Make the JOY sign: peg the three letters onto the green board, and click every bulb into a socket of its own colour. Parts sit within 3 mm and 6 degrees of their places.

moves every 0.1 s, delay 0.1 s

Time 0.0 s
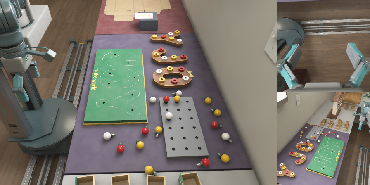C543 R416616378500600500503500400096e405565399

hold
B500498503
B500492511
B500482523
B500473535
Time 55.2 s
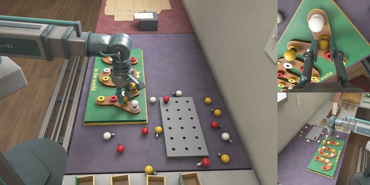C543 R484656407501600500431500428024e460598409

hold
R500508500
R500505500
R500501500
R500498500
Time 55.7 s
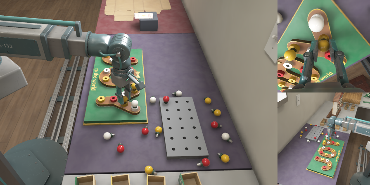C543 R484656407500600500431500428024e459598409

hold
hold
hold
R500499500
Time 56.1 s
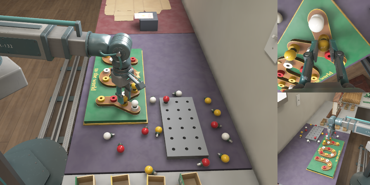C543 R484655407500600500431500428024e459597410

hold
hold
R500500500
R500501500500500500514
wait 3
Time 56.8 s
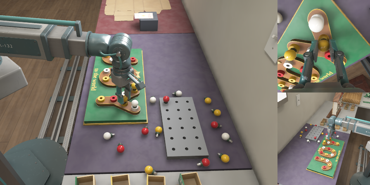C543 R484655407500600500431500428029e459597410

hold
hold
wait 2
R500491500
R500483498501501500500
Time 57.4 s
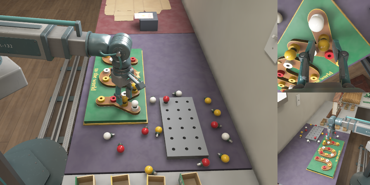C543 R484655407500600500431500428039e459597410

R500477490505505500500
R499479479510510500500
R499485464515517501500
R498493453519521502500
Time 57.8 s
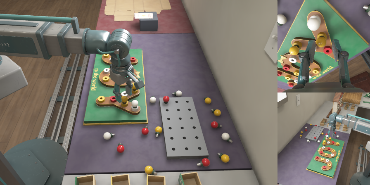C543 R484648401500600509424506435039e459591400

R498499447522524504500
R498504445523524505500
R498507445523524507500
R497510445523523508500
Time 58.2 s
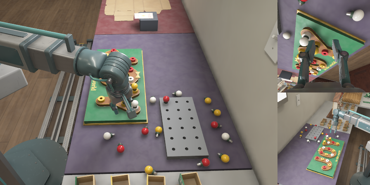C543 R484648383501594535409515463039e460595373

R497512446523522510500
R498514447523521511500
R498516451522519512500
R498517456520517511500
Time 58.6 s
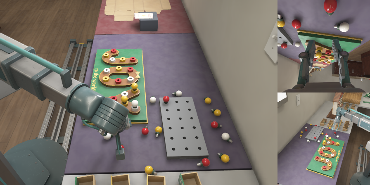C543 R483653363503579562401508494039e461605345

R498517466515513510500
R499516476511509507500
R500511487
R500506495
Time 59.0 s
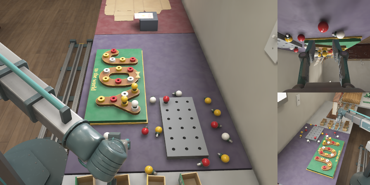C543 R483658355504571571400501505039e461614330

R500502499500500501500
hold
hold
hold
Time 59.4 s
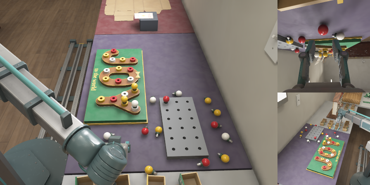C543 R483659355503571571400500505039e461615330

R500506503
R501513505
R501519507500499500500
R501520507
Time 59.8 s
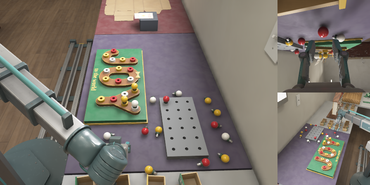C543 R483662356503571571400500504039e462618331

R501518506
R500515504
R500511503
R500507502
